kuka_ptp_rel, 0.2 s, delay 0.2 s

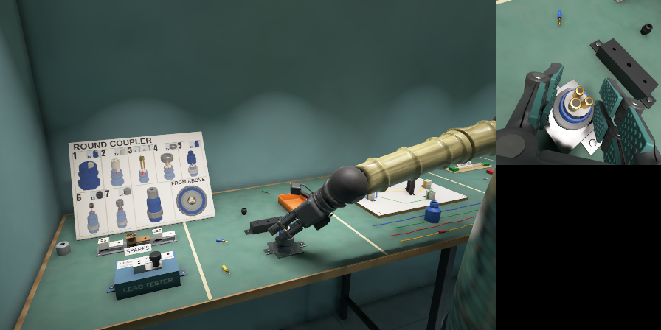R joints 88 68 76 135 36 55 69, 663 -220 58, 68 21 -70, 29 -96 0, 46. Torso joints 587. Camera 127 358 496, 72 -62 -31, -65 -76 -2

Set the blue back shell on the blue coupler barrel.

GRIP(61.3)
